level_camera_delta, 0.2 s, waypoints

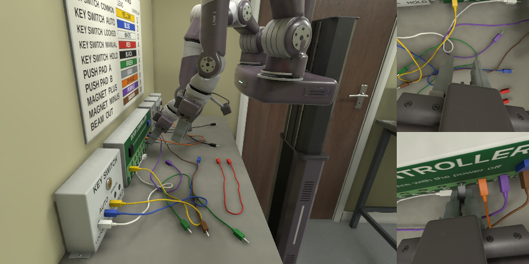R -170 356 820, -57 82 1, 1 0 100, 11. L -46 251 616, -36 93 10, 26 -1 97, 31. Base. Camera 419, 1 36 93, 100 -4 0

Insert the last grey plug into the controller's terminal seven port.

R492499500500500501489 L500500500500500500500 B500499500
